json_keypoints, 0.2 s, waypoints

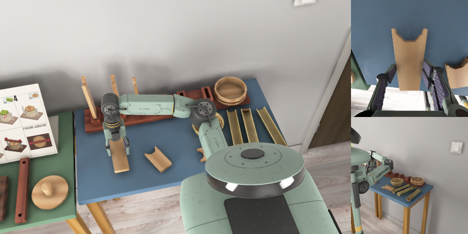R 588 388 64, -21 6 -97, 7 -99 -8, 61. Base. Camera -281 249 1341, 61 -8 -79, -19 -98 -5
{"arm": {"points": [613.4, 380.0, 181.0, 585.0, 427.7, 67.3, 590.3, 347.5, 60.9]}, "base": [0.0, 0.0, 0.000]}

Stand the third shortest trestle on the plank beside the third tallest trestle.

{"arm": {"points": [626.7, 331.9, 205.5, 592.1, 381.1, 95.7, 603.2, 312.0, 84.2]}, "base": [-0.1, 0.0, 0.000]}
